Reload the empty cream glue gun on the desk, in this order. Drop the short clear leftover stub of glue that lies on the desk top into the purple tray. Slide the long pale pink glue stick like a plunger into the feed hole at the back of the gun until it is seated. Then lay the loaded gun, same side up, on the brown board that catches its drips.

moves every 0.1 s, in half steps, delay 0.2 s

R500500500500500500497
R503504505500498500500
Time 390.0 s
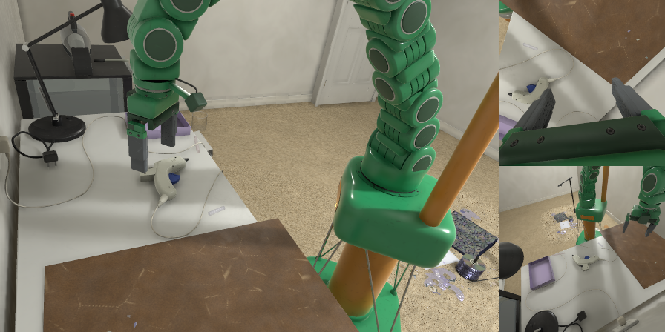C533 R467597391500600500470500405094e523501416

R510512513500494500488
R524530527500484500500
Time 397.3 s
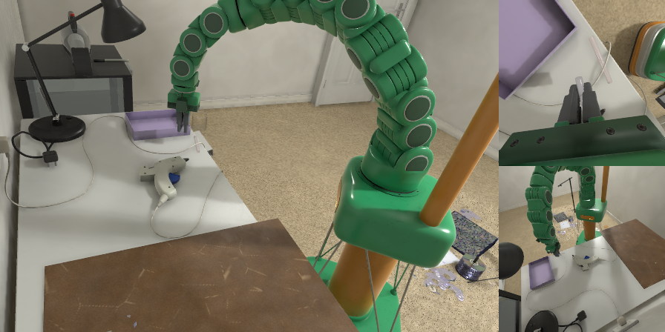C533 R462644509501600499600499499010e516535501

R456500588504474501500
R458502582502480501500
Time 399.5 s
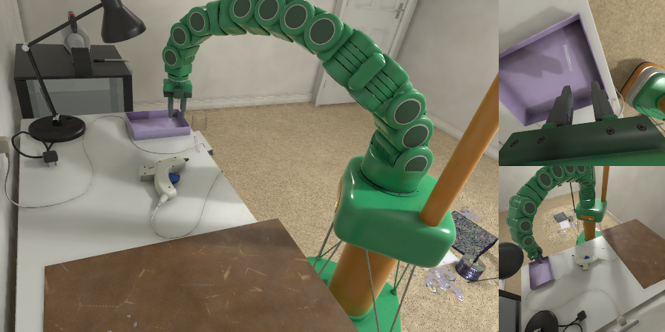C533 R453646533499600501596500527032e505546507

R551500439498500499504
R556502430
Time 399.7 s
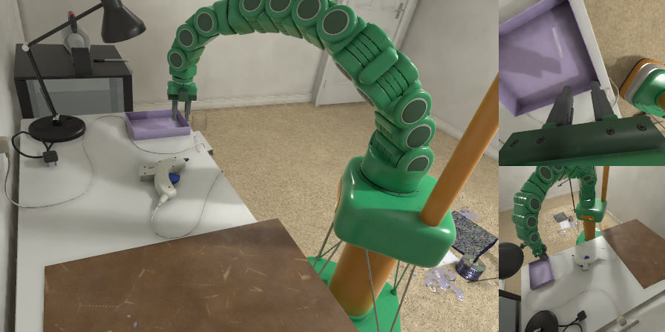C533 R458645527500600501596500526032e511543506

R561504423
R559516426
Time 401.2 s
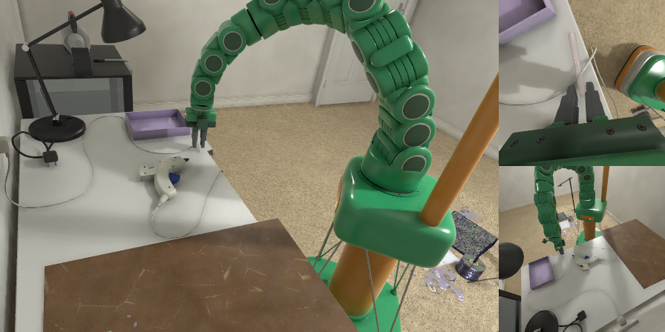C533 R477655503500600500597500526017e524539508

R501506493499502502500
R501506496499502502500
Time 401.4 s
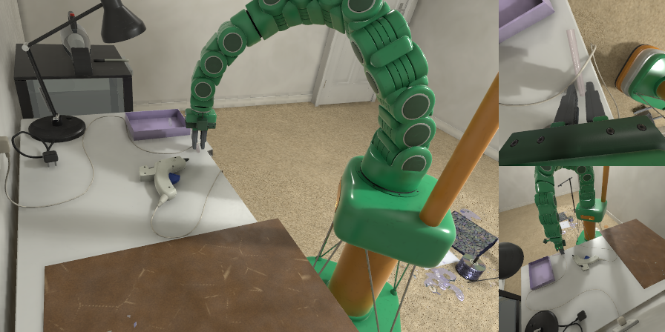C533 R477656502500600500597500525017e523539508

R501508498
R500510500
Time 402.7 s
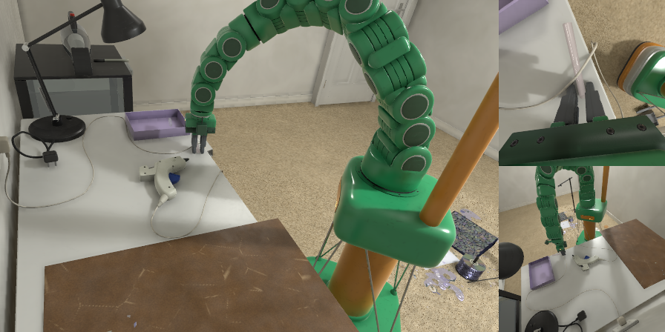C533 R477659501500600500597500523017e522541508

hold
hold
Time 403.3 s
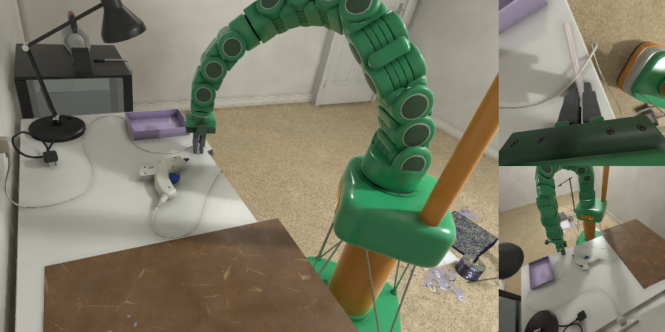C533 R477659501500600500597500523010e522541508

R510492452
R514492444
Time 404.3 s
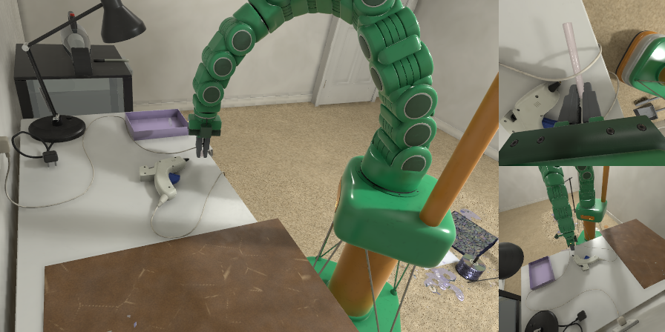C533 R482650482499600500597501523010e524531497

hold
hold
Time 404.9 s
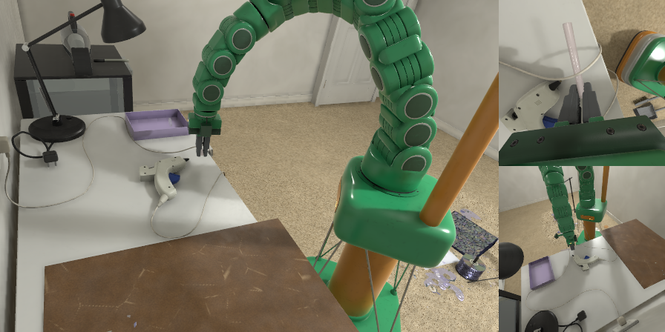C533 R482649482500600500597500523010e524530497

R500494500491500498500
R500488500481502495500
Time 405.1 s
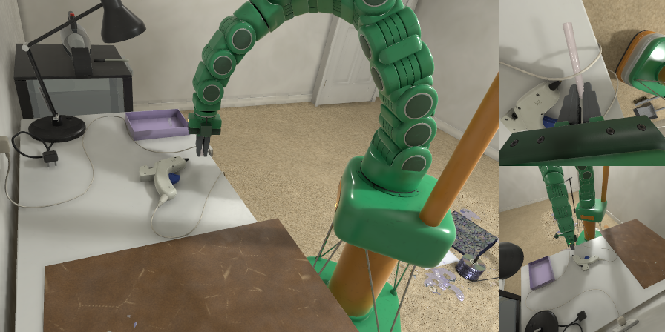C533 R482649482500600500597500523010e524530497

R499478502462504490500e526528564
R496468505447504486500e520534572
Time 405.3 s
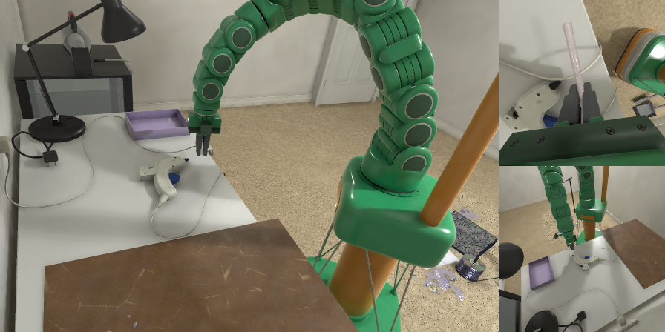C533 R482649482501600495597500523010e525531498

R497464508442504487500e509536563
R494466511442504487500e493538548
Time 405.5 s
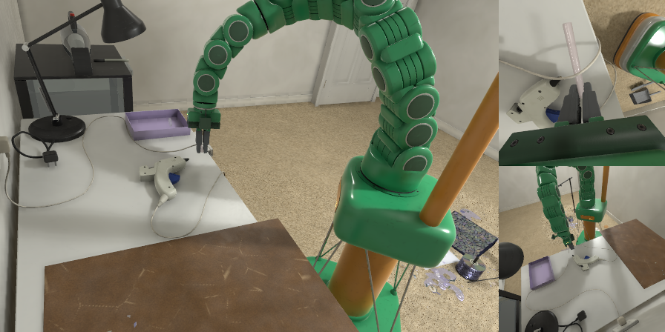C533 R482646482505598479598500522010e527534505

R493470515445504489500e480540538
R493476515453504491500e472540529
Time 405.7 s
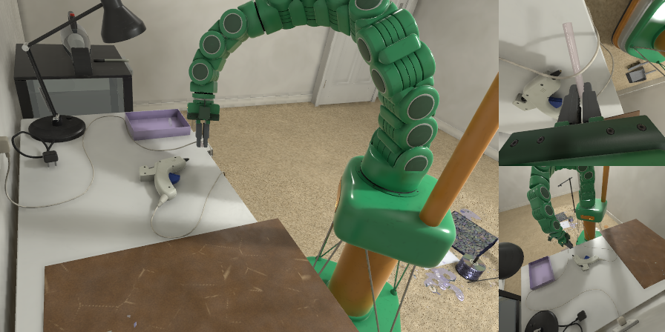C533 R481642483509591458598500520010e529538512

R495480516458502492500e466542527
R493484515464502494500e466538527
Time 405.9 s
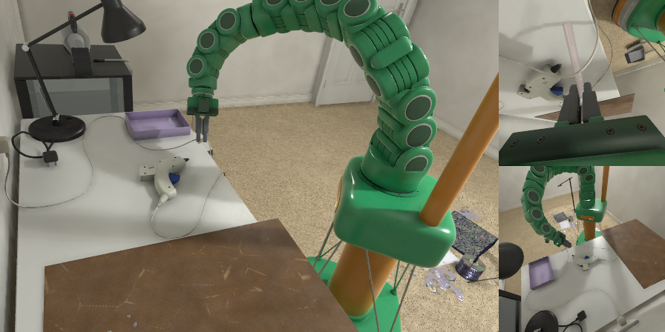C533 R481639485511580441598500518010e527542517

R494490513471502495500e470534525
R495492509482500496500e481522518
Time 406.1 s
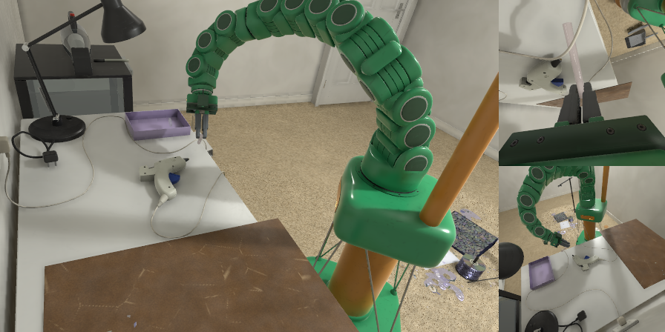C533 R480637487512570430598500517010e524546520

hold
R500500500498500499500
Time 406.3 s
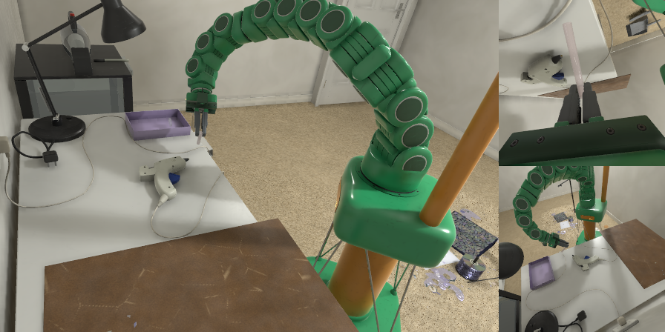C533 R479636488512565425599500517010e521549522

hold
hold
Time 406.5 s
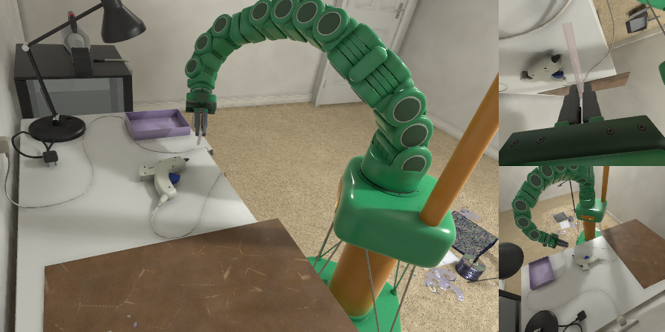C533 R479635488513562423599500517010e520550523

hold
hold
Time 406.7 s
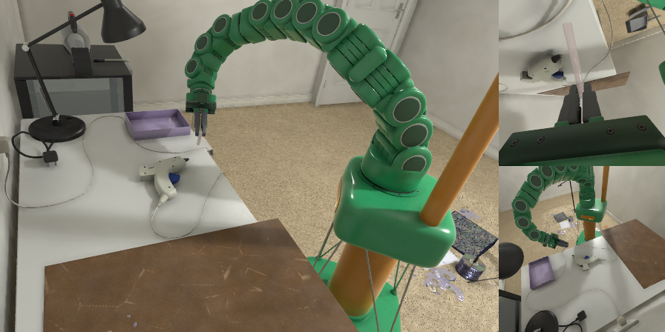C533 R479636488513562423599500517010e520551523

hold
hold
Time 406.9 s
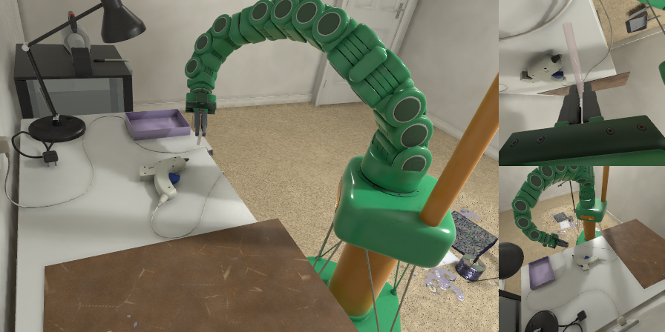C533 R479636488513562423599500517010e520551523

hold
hold
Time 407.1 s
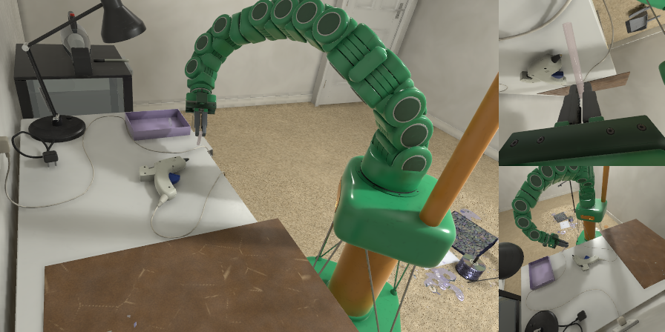C533 R479636488513562423599500517010e520551523

hold
hold
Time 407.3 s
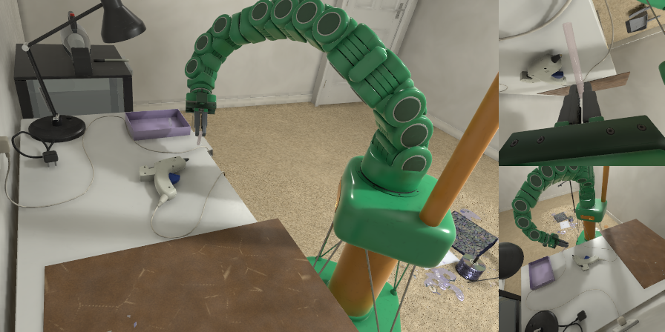C533 R479636488513562423599500517010e520551523

hold
hold
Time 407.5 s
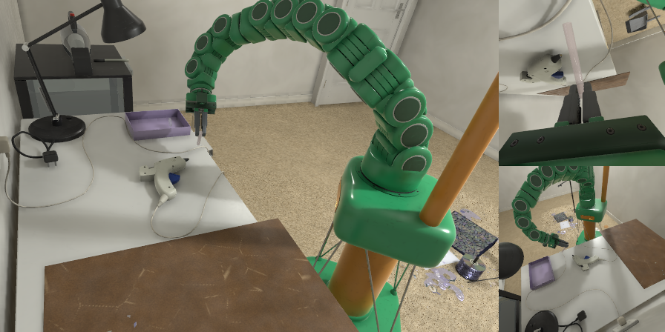C533 R479636488513562423599500517010e520551523

hold
hold
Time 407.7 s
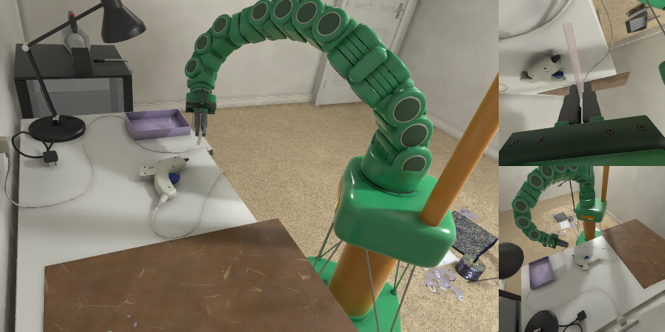C533 R479636488513562423599500517010e520551523

hold
hold
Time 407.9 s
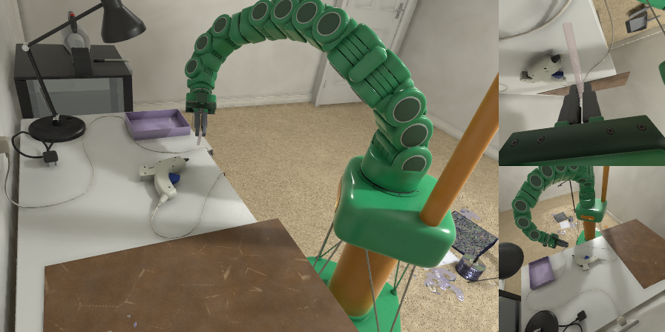C533 R479636488513562423599500517010e520551523

hold
hold
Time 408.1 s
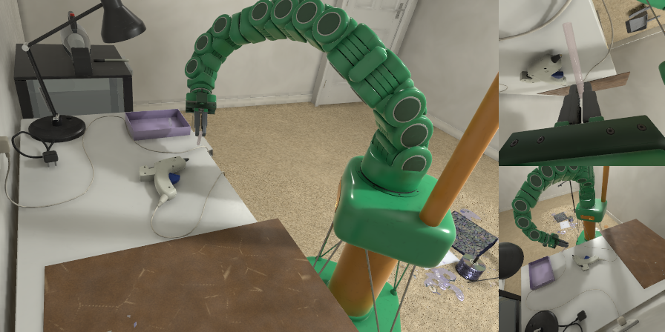C533 R479636488513562423599500517010e520551523

hold
hold
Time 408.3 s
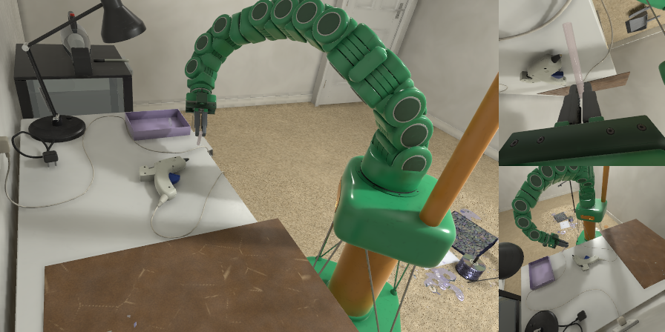C533 R479636488513562423599500517010e520551523

hold
R492494488504508501500e511478506
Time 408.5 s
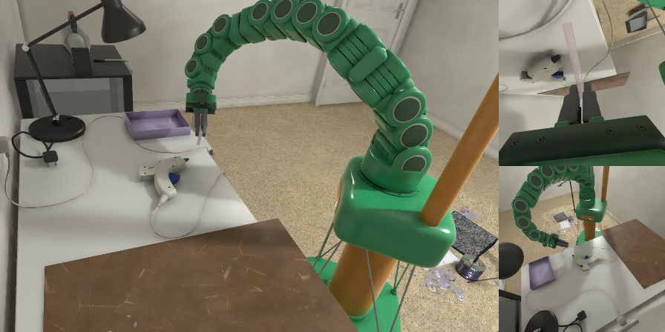C533 R479636488513562423599500517010e520551523

R483488473512516502500e521456506
R471486459523526503500e527438491
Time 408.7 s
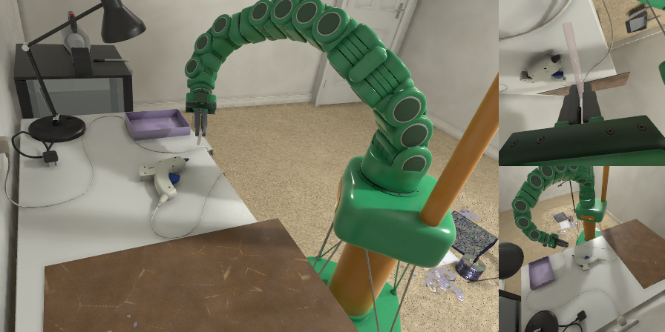C533 R479636488513562423599500516010e520551523

R459488449532534502500e528430471
R448492440537542499500
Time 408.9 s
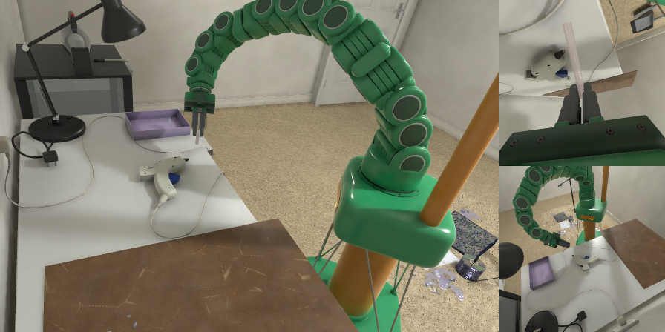C533 R478634485509565425599499512010e521546524

R437504435542550495500
R432514438545554492500e468440385
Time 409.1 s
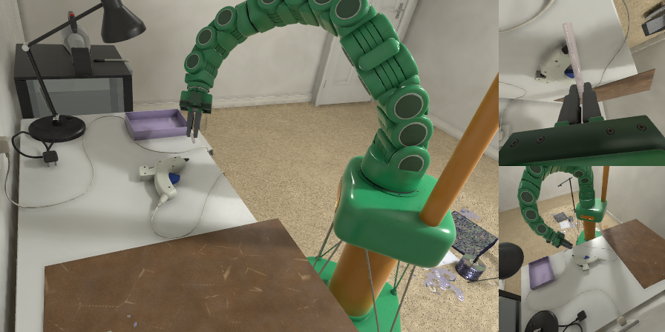C533 R472633478498576434600499496010e524539521

R430526444544554489500e451460366
R430532447542552485500e435480351
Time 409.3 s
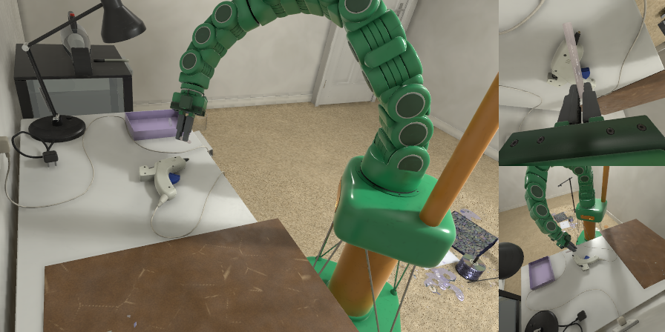C533 R466634471490585448598498478010e522532512

R431536452541552481500e422500344
R432538456537550479500e417522347
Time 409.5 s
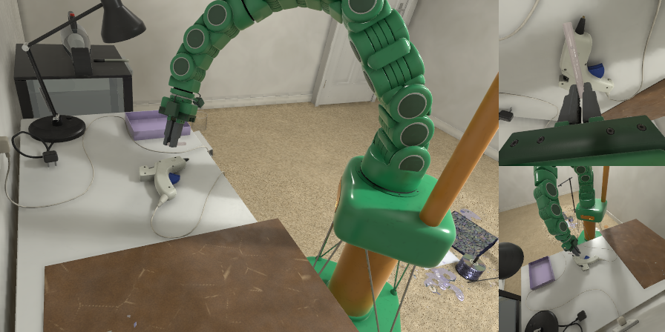C533 R458637465487593465591498459010e517527498

R437538460533546478500e419538361
R445538464527540478500
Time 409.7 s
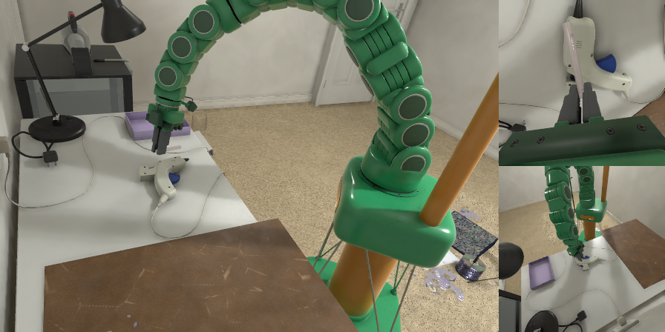C533 R451641461490598481582498443010e508527482

R456530465518528487500
R473524466
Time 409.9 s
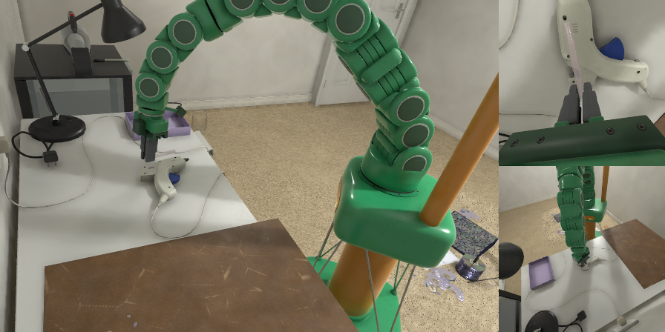C533 R445645457496600494571498430010e499531467

R486510479503504500500
hold
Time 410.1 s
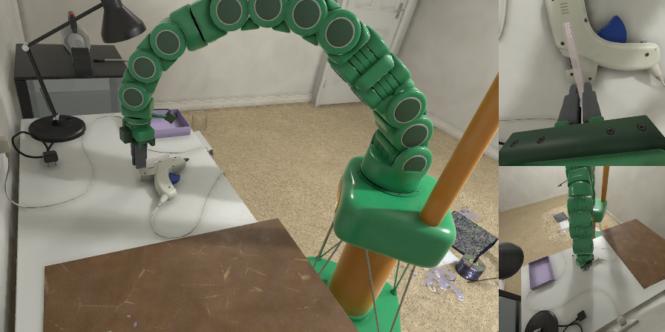C533 R440648453500600500565500424010e493537457

hold
R492500494
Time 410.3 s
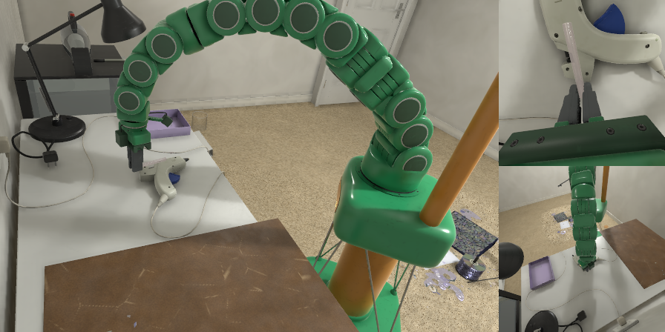C533 R439649451500600500564500423010e491538454

R480500484
R461500472500498500500
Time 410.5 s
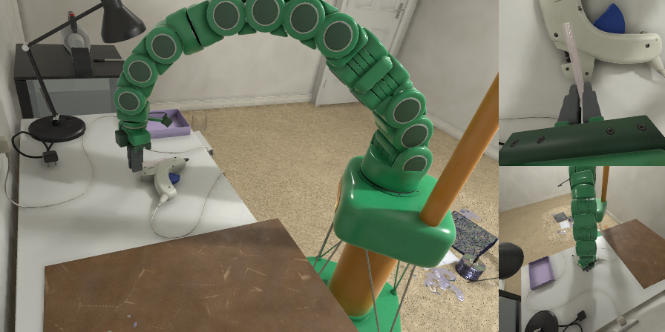C533 R439649451500600500564500423010e491538454

R445498464
R437500457
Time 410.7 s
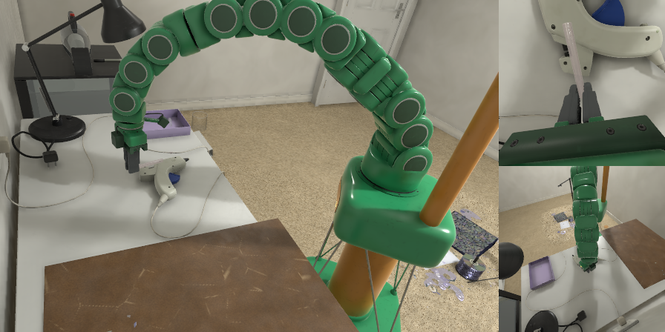C533 R436649449501600500565500424010e490540453

R438504459499498502500
R454522468
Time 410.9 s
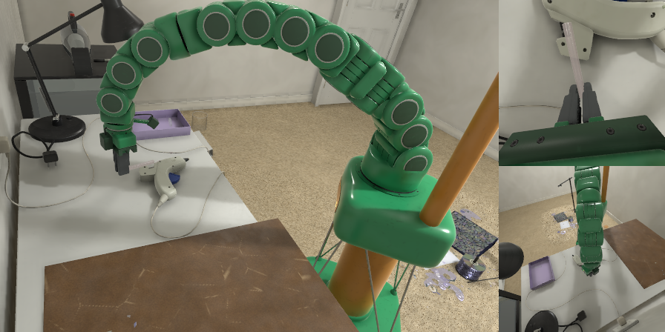C533 R430649445501600500565500424010e487543449

R472534480
R488538493
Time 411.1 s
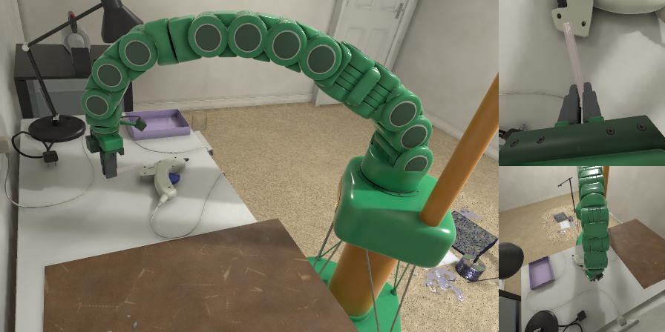C533 R424650440501600500566499425010e483548445

R499528502
R502514501
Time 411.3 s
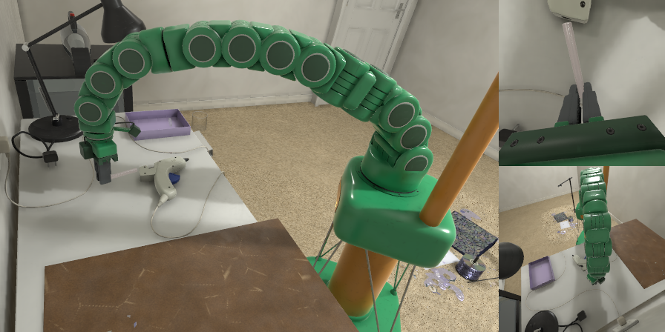C533 R421654439501600500566499425010e480554443

hold
R500500500
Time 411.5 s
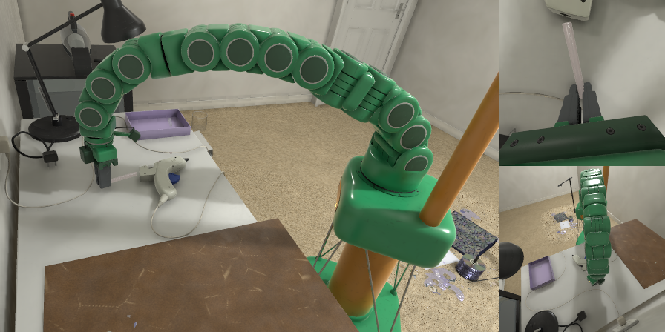C533 R421657439500600500566500425010e480556443

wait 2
R505498504
R508498509
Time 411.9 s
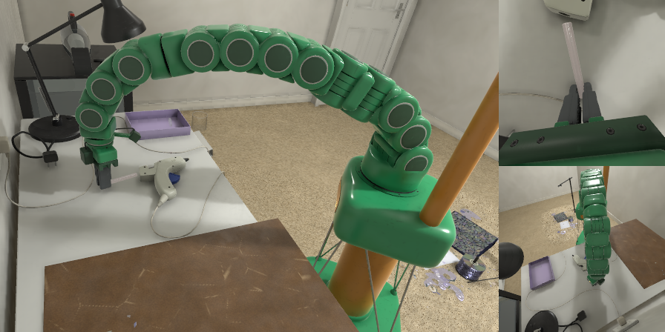C533 R421657439500600500566500425010e480556443

R514498514
R519498518
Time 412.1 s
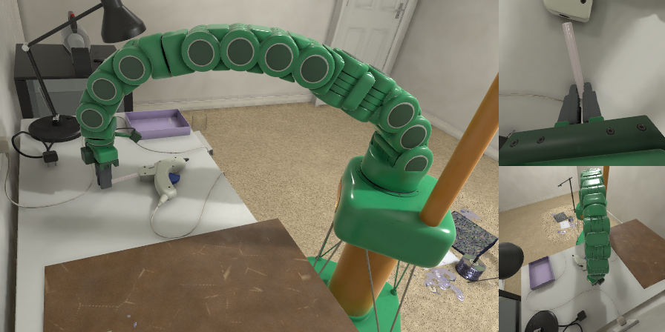C533 R422657439500600500566500425010e480556444

R522498520
R527500521
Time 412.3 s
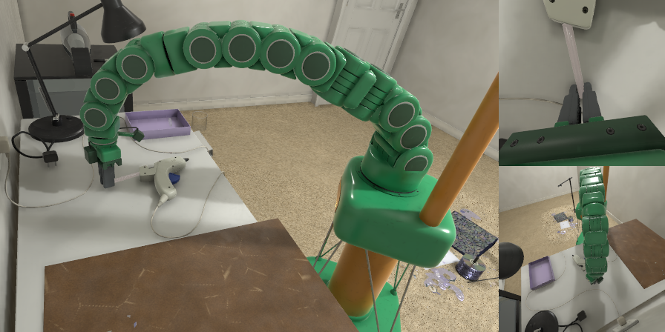C533 R424657441500600500566500425010e481555445

R528500522
R527498521
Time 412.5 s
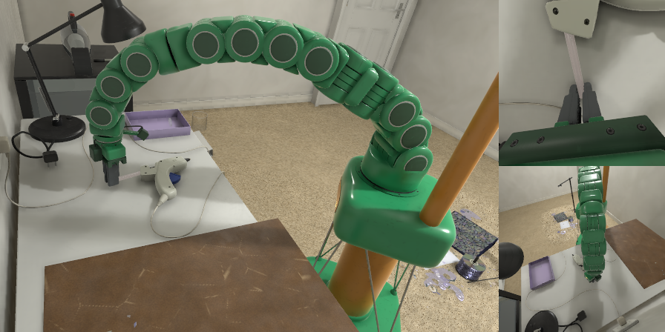C533 R426657443500600500566500425010e482552446

R523498519
R519500515
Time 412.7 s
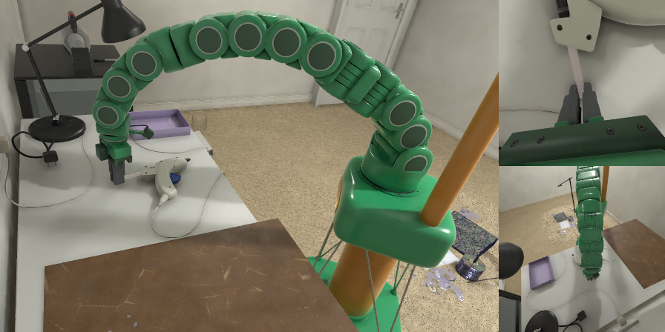C533 R429657446500600500566500425010e484550448

R508498509
R502498504
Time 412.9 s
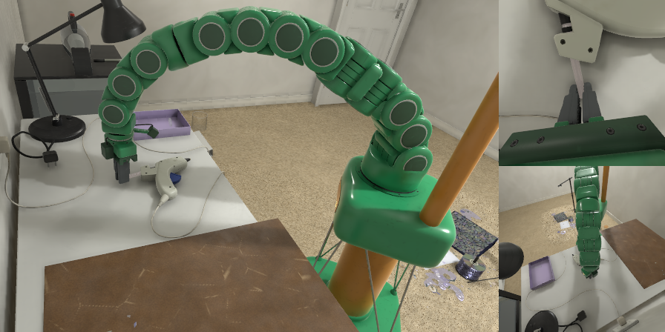C533 R432657447500600500566500425010e485549450

hold
hold
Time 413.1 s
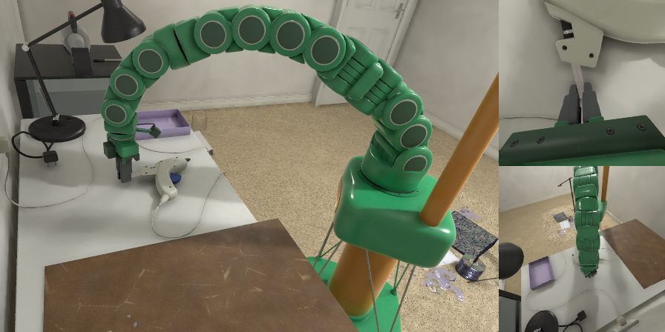C533 R432657448500600500566500425010e486548451

R498500499500500500512
R497498498
R498486499
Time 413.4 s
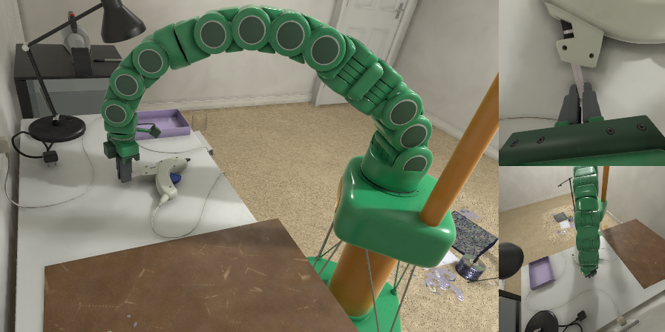C533 R432657448500600500566500425010e486548451

R503472502500500500510
R516462512
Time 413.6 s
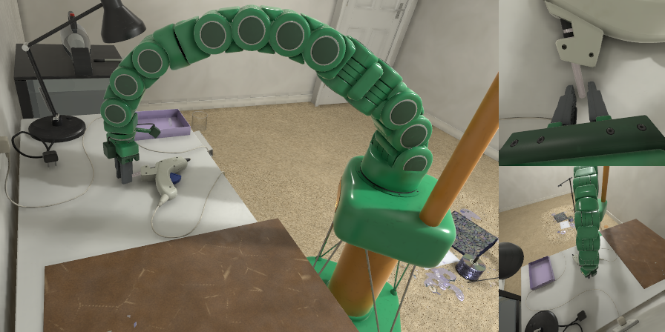C533 R432657448500600500566500425022e485548451

R533462526500500500523
R556474545
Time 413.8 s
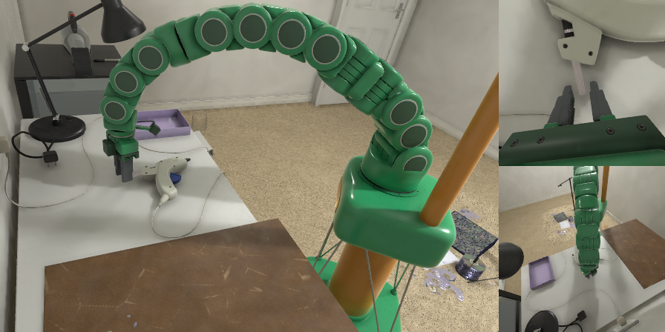C533 R432654448500600500566500425032e486546451

R576490558501502498531
R586500566
